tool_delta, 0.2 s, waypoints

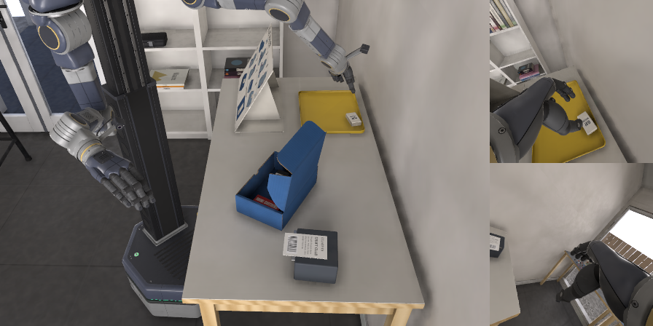R -266 658 656, 43 82 -39, 61 -58 -54, 88, tips 15 -5 125, 21 98 126, 4 98 125, -12 99 122, -28 99 105. L 359 801 1361, 42 91 1, -4 3 -100, 48, tips 15 -15 124, 24 -78 125, 7 -78 125, -10 -41 66, -21 -39 59. Base. Camera 1768, -3 65 76, 100 5 0

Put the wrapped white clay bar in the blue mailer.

R500500500t500500500i500500500m500500500r500500500l500500500 L497497538502502487500t500500500i500500500r500500499l500500500 B500500500
